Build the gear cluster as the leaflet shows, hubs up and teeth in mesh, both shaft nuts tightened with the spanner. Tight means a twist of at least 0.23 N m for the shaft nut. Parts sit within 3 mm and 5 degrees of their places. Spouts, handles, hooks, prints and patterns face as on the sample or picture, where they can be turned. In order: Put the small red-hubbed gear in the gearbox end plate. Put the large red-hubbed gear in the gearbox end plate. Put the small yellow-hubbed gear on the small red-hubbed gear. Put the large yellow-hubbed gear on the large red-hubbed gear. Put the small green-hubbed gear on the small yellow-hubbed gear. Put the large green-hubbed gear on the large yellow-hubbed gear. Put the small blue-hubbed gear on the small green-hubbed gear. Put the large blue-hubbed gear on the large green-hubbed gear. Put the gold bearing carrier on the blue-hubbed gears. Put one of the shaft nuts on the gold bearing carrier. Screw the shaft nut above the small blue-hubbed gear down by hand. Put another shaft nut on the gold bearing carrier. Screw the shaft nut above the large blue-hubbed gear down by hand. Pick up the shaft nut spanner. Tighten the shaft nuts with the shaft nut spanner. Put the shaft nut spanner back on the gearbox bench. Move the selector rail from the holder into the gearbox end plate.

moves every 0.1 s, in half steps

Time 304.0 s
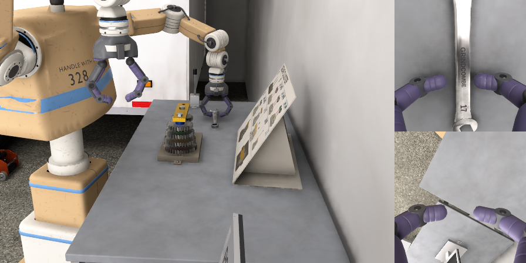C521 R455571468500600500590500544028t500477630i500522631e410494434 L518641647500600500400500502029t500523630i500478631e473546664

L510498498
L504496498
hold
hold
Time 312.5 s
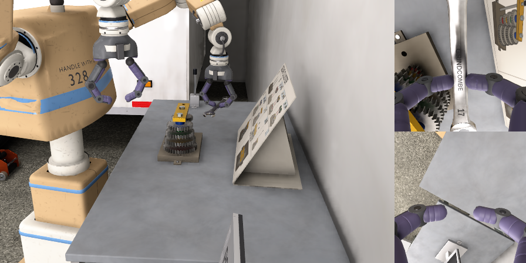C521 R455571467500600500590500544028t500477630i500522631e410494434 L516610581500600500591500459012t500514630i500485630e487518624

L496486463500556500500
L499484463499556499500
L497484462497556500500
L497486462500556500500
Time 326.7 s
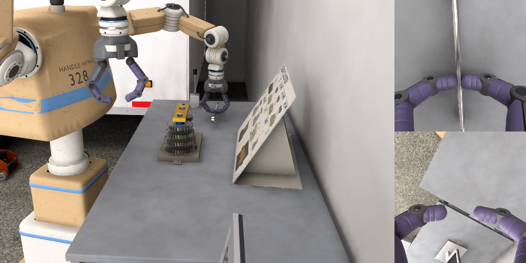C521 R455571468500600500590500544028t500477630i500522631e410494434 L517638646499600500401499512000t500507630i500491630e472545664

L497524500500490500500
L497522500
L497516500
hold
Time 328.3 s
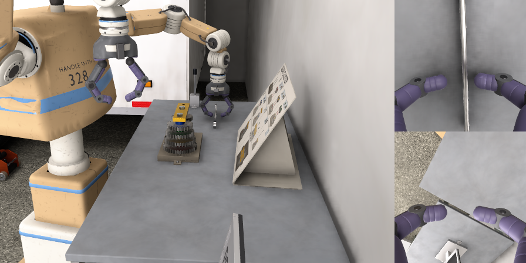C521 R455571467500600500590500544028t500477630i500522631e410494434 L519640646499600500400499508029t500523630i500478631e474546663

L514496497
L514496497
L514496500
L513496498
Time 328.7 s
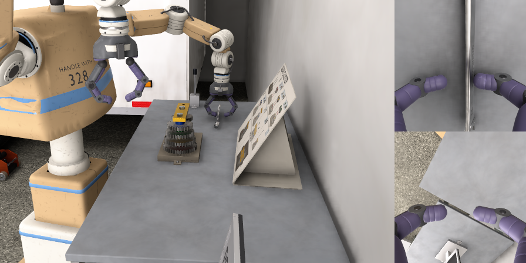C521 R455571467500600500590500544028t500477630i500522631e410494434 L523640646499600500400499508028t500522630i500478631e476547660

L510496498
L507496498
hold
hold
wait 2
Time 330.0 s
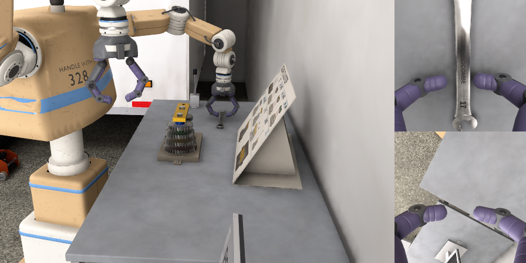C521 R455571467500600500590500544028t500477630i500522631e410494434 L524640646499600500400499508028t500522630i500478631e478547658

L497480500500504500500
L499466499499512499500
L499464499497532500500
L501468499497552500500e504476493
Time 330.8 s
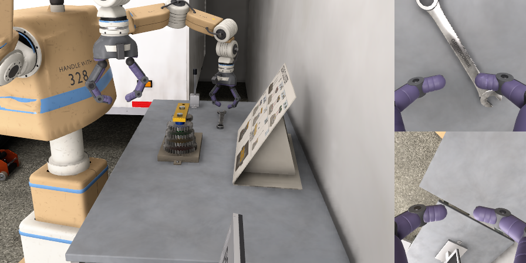C521 R455571467500600500590500544028t500477630i500522631e410494434 L526630646498600497421500562032t500524630i500476631e478540657

L510472498497568503500
L510472498497570503500
L510472498499568504500
L510472498500568503500
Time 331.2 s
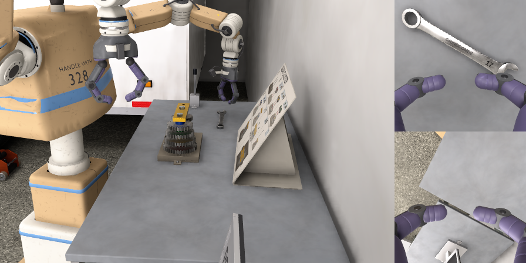C521 R455571468500600500590500544028t500477630i500522631e410494434 L529625646493600497460500592032t500524630i500476631e482536651

L510472498500570503500
L510472498500570503500
L511474497502568504500
L513474498502568504500
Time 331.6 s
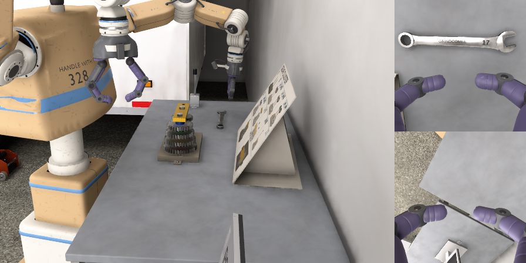C521 R455571468500600500590500544028t500477630i500522631e410494434 L532620646490600501509500600032t500524630i500476631e485533643

L513474498502568504500
L513474498502568504500
L510474498502568504500
L510476498503568503500
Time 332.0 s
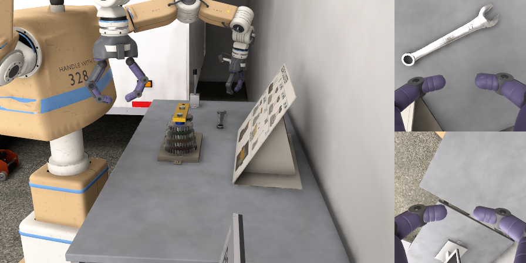C521 R455571467500600500590500544028t500477630i500522631e410494434 L535615646489599507555501583032t500524630i500476631e489532635

L510474498503570503500
L511474500504570501500
L510476498504568501500
L511474497504570501500
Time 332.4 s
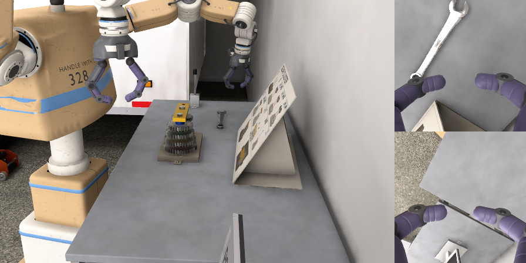C521 R455571467500600500590500544028t500477630i500522631e410494434 L538610646493599514589500546032t500524630i500476631e489531631

L513474498504568501500
L511476500504568501500
L511474500506570500500
L510474498504568498500
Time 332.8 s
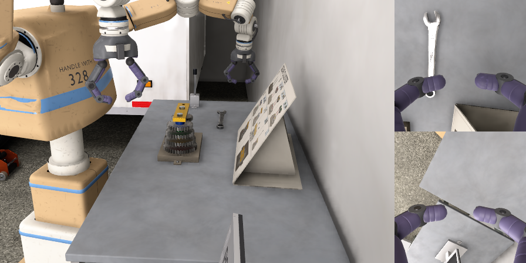C521 R455571467500600500590500544028t500477630i500522631e410494434 L542605646500598519600500498032t500524630i500476631e488526632

L510474498504568498500
L511474500504568498500
L513474498504568498500e488494522
L513476498503568497500e489498526
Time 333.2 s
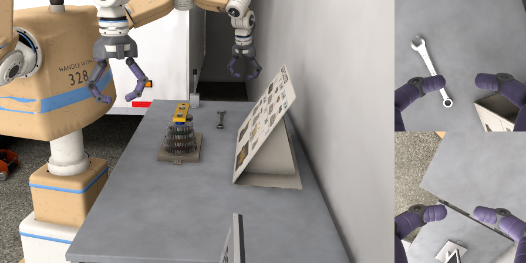C521 R455571467500600500590500544028t500477630i500522631e410494434 L545600646511598519586500450032t500524630i500476631e484522637

L511476500503568497500e488498527
L511474500503566497500e488498524
L510476498503562497500e491502522
L510480498500554497500e492504517
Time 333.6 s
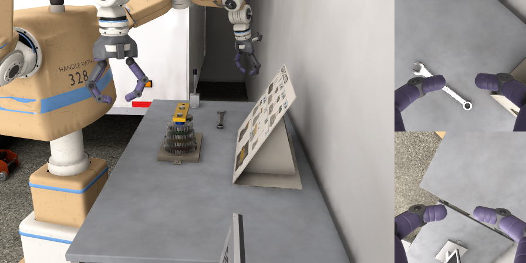C521 R455570467500600500590500544028t500477630i500522631e410494434 L549596646520597513554500416032t500524630i500476631e481521643

L506484500500538497500e496502510
L503488500501524499500
L499492499501512499500
L499494499500508500500
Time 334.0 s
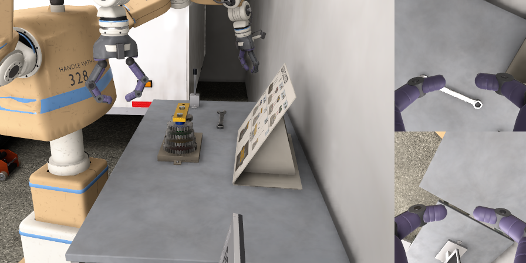C521 R455571467500600500590500544028t500477630i500522631e410494434 L550594646524597509535500406032t500524630i500476631e480521645

hold
hold
hold
B499500504
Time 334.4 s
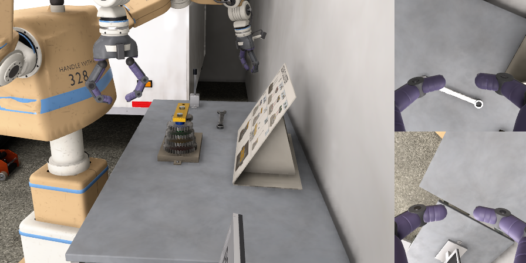C521 R455571467500600500590500544028t500477630i500522631e410494434 L550594646524597509534500406032t500524630i500476631e480521645

B498500516
B495500533
B493500548
B491499561
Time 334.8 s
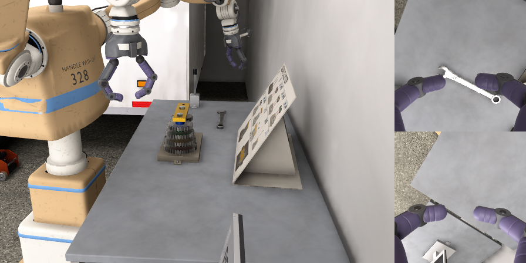C521 R461571475500600500585500553028t500477630i500522631e417494436 L537594662523597511544500410032t500524630i500476631e469521653

B490499567
B489500569
B490500564
L497498497 B492500555
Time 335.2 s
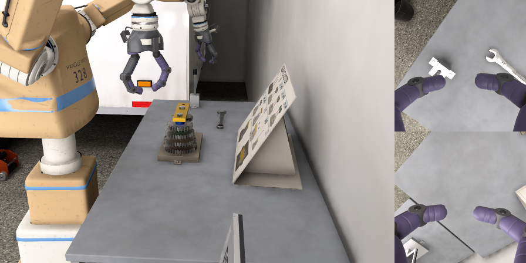C521 R469570489500600500573500568028t500477630i500522631e434494443 L507594688520597515560500420032t500524630i500476631e443521665

B494500540
B496500524
hold
hold
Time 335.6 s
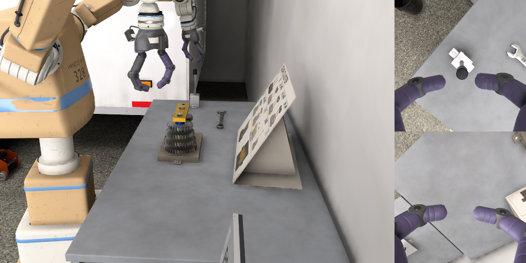C521 R471571494500600500569500573028t500477630i500522631e441494447 L497594694519597516565500424032t500524630i500476631e431521669

hold
hold
hold
hold
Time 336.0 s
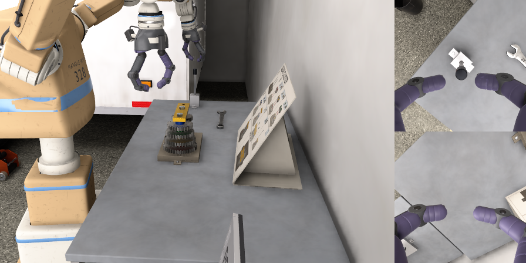C521 R471571494500600500569500573028t500477630i500522631e441494447 L497594694519597516565500424032t500524630i500476631e432521669

hold
hold
L496508496
L496520496501502499500
L496522496
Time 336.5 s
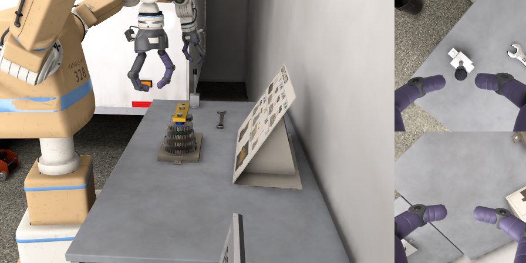C521 R471571493500600500569500573028t500477630i500522631e441494446 L497596694519597517564500424032t500524630i500476631e431522670

L496518496
hold
hold
hold
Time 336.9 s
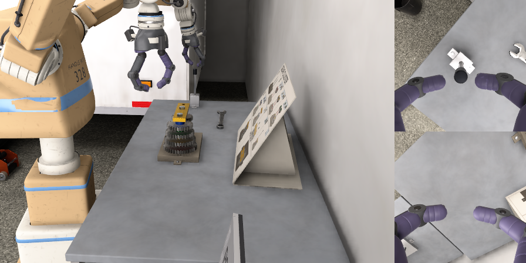C521 R471571494500600500569500573028t500477630i500522631e441494446 L497599694520597517564500423032t500524630i500476631e431523671

L497516497
L497532497e506530508
L497536497e505534510
L497530497
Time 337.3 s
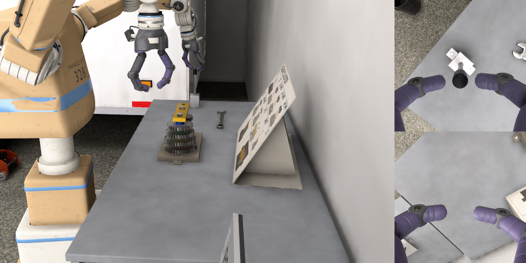C521 R471571494500600500569500573028t500477630i500522631e441494446 L497605693520597517564500423032t500524630i500476631e431527672

L497516497
L497502497
hold
hold
Lt500494500i500505500
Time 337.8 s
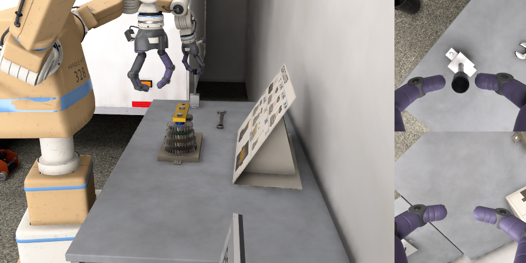C521 R471571494500600500569500573028t500477630i500522631e441494446 L497607693520597517564500423032t500524630i500476631e431529673

hold
Lt500495500i500505500
Li500505500
Lt500498500i500505500
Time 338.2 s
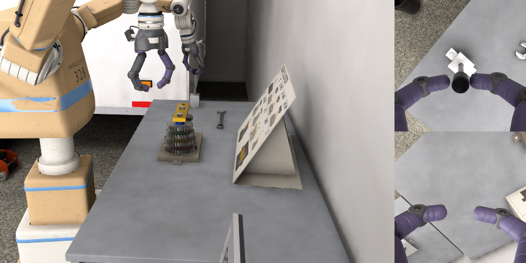C521 R471571494500600500569500573028t500477630i500522631e441494447 L497607693520597517564500423020t500518630i500482631e431529673

Lt500498500i500505500
Lt500497500i500505500
Lt500499499i500503498
Lt500494496i500511494
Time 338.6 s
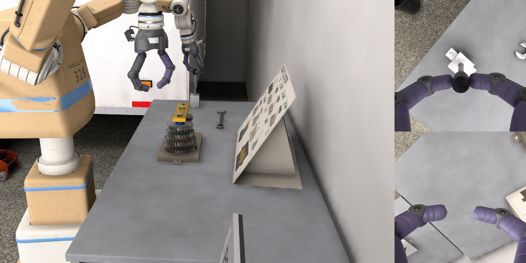C521 R471571494500600500569500573028t500477630i500522631e441494447 L497607693520597517564500423015t500517631i500485631e431529673

Lt500489492i500518488
Lt500488492i500519487
Lt500486493i500520488
Lt500487493
hold
Li500521487
L497494497
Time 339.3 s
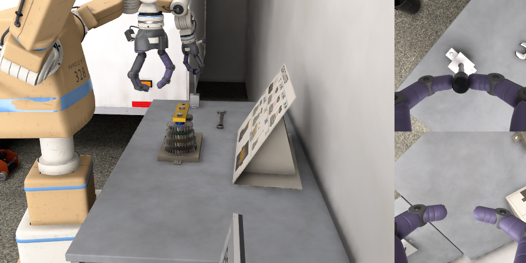C521 R471571494500600500569500573028t500477630i500522631e441494446 L497607693520597517564500423012t500515630i500487630e431529673

L497484497
L497472497
L498452496
L498438496
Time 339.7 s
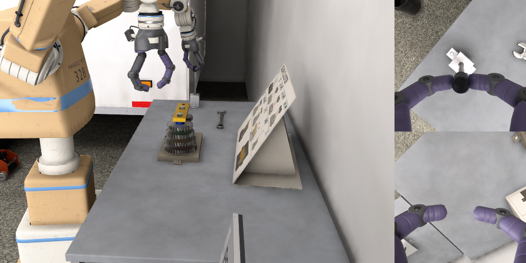C521 R471571494500600500569500573028t500477630i500522631e441494446 L497602693520597517564500423012t500515630i500487630e430526672

L497430494500502500500
L495428487500506500500
L493434461500516500500
L491440428500526500500
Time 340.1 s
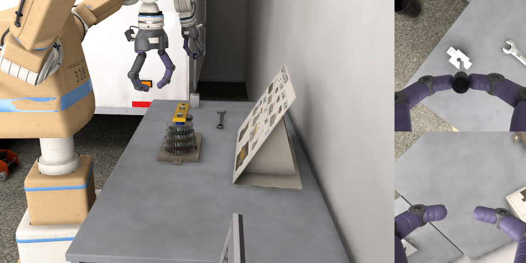C521 R471571494500600500569500573028t500477630i500522631e441494446 L497588690521597515560500420012t500515630i500487630e429519670

L487450406500532500500e480462492
L485458396500536500500e483462489
L485466393499536501500e490466485
L487468389499538501500e495466479
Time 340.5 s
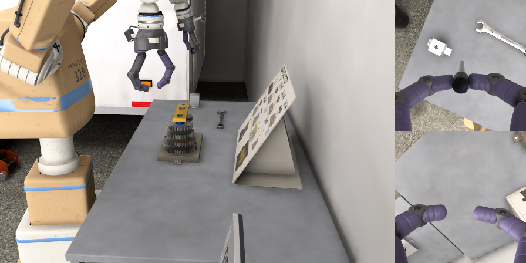C521 R471571493500600500569500573028t500477630i500522631e441494447 L495580670524596510538500408012t500515630i500487630e424512669

L487470389499538501500e499470477
L487472389499536501500e503474476
L488474390497536500500
L488474387497538500500e509472467
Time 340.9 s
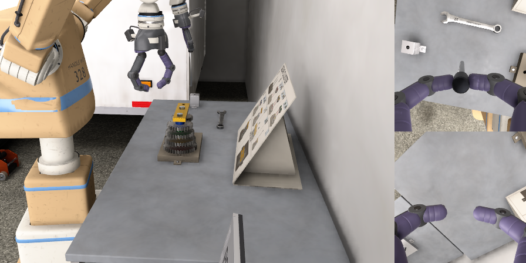C521 R471571493500600500569500573028t500477630i500522631e441494447 L493574647526596504512500401012t500515630i500487630e424506664

L487474391499536501500e509466459
L487474389499536501500e513468454
L487476389499536501500
L487480389499536501500
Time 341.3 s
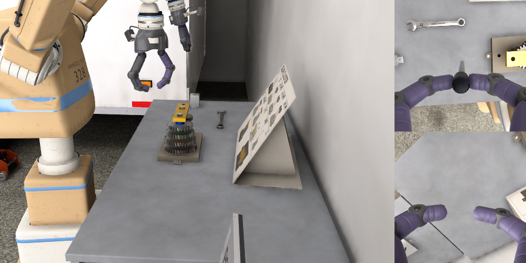C521 R471571493500600500569500573028t500477630i500522631e441494447 L490570623526597497486501401012t500515630i500487630e426499655

L488482393499536499500
L487484394499536499500
L487492394499536501500
L488504404499532501500
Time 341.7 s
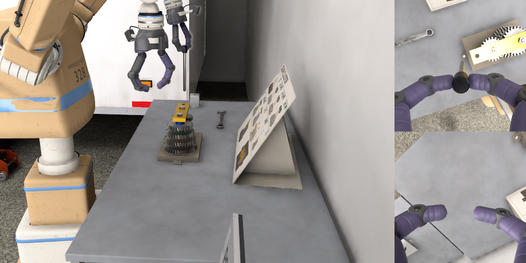C521 R471571493500600500569500573028t500477630i500522631e441494447 L488567601524597491461501408012t500515630i500487630e431496645

L492516435499522499500
L493522469499512499500
L494516492497506500500
hold
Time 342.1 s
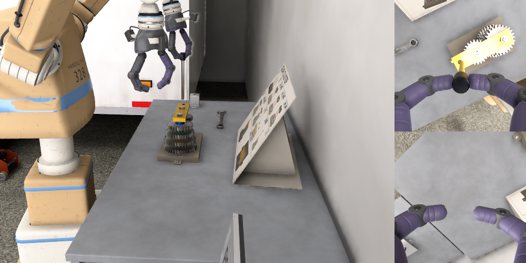C521 R471571493500600500569500573028t500477630i500522631e441494447 L487571591523597488451500413012t500515630i500487630e434498642

hold
L499496501
L499498501
L499510504501500499500
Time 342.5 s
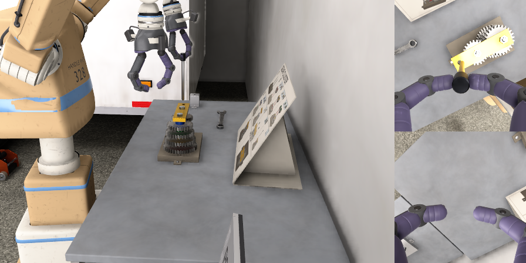C521 R471571493500600500569500573028t500477630i500522631e441494447 L487572592523596487451500413012t500515630i500487630e435498642

L499520507503500497500
L497524506
L497526503
L497530500
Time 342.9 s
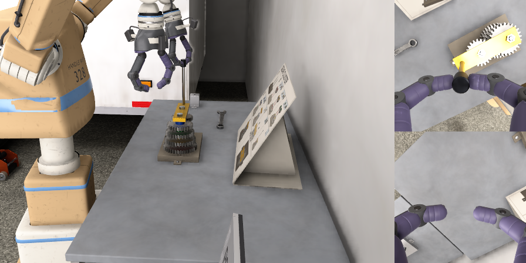C521 R471571493500600500569500573028t500477630i500522631e441494447 L488578592524596488451501413012t500515630i500487630e436500643

L497538500
L499550501
L499564501
L499568499
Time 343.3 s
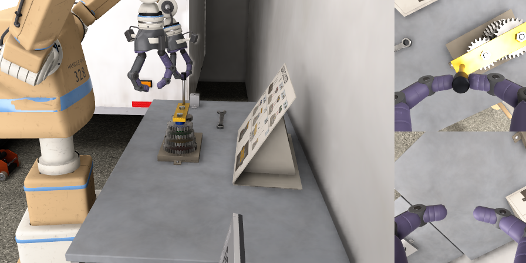C521 R471571493500600500569500573028t500477630i500522631e441494447 L488590592524596488451501413012t500515630i500487630e441505644

L499568499
L499558499
L497548500
L497536500
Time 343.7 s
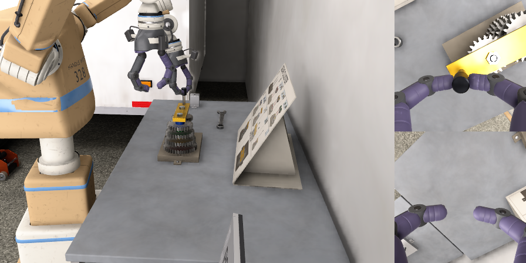C521 R471571493500600500569500573028t500477630i500522631e441494446 L488602592523596488451501413012t500515630i500487630e446513644

L497528500
L497520500
L497518500
L497510500
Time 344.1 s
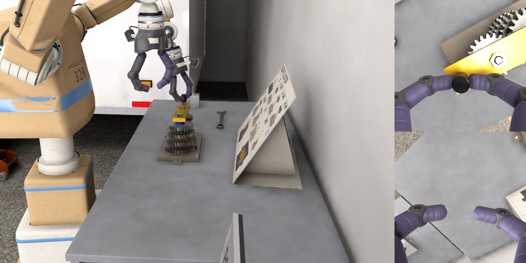C521 R471571493500600500569500573028t500477630i500522631e441494446 L488607592524596488451501413012t500515629i500486630e448516644

Li500521486
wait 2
Lt500494497i500512494
Lt500500501i500501500
Lt500502500i500498500
Lt500504500i500496500
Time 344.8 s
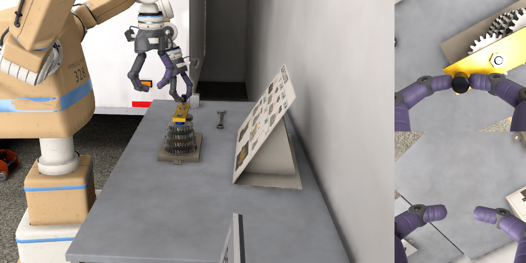C521 R471571493500600500569500573028t500477630i500522631e441494447 L488607592524596488451501413016t500517630i500485631e448516644

Lt500510501i500490500
Lt500509501i500490500
Lt500504500i500494500
hold
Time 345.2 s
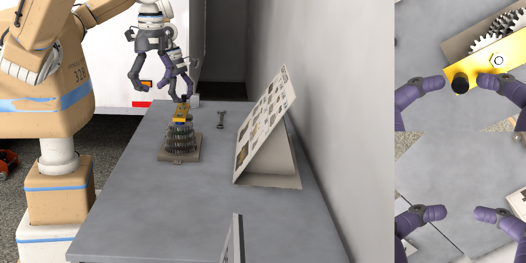C521 R471571493500600500569500573028t500477630i500522631e441494447 L488607592524596488451501413033t500525630i500476631e448516644

hold
hold
hold
hold
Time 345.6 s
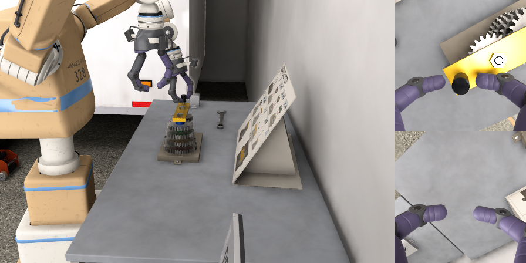C521 R471571493500600500569500573028t500477630i500522631e441494446 L488607592524596488451501413033t500525630i500476631e448516644

L497486500
L497468500
L489446512
L474432531
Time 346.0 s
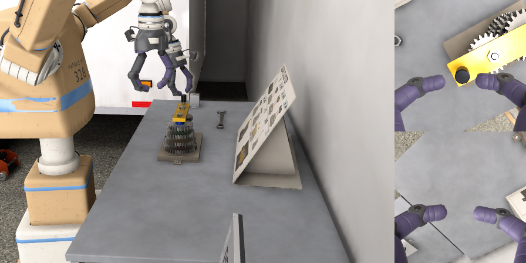C521 R471571493500600500569500573028t500477630i500522631e441494446 L487600594524596488451501413033t500525630i500476631e446513645

L459430552e444460548
L446444570
L439456580500500503500
L435464584
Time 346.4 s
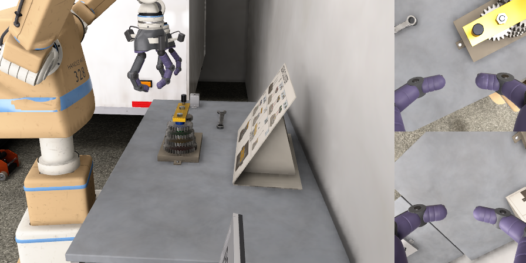C521 R471571493500600500569500573028t500477630i500522631e441494446 L476589608524596488451501413033t500525630i500476631e432507659

L436468583500500503500
L440472575
L450478562
L464484541500500503500
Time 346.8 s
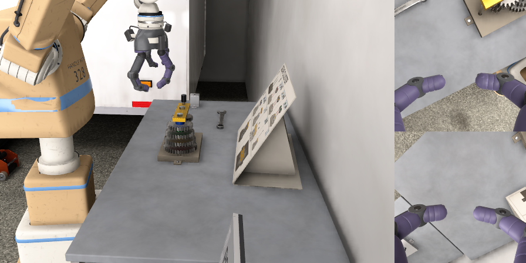C521 R471570493500600500569500573028t500477630i500522631e441494446 L465584623524596487451500413033t500525630i500476631e415510673

L481490520
L492494509
hold
hold
